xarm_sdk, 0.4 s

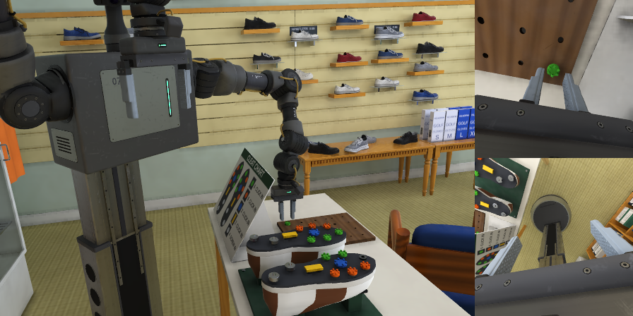R 365 -125 1356, 0 0 -100, 0 -100 0, 110. L 218 508 846, 0 0 -100, -62 -79 0, 31. Base. Camera 908 -529 1442, -64 72 -28, 76 65 -5
right.set_servo_cartesian([365.1, -124.9, 1355.7, -180.0, 0.0, 0.0])
right.set_gripper_position(850)
left.set_servo_cartesian([218.4, 508.1, 846.1, 179.9, 0.0, -38.1])
left.set_gripper_position(237)
base.move(0.0, 0.0, 0.0)

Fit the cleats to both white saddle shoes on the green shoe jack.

right.set_servo_cartesian([365.8, -124.7, 1355.4, -180.0, 0.0, 0.0])
left.set_servo_cartesian([219.8, 508.4, 842.9, 179.9, 0.0, -38.1])
base.move(0.0, 0.1, 0.0)
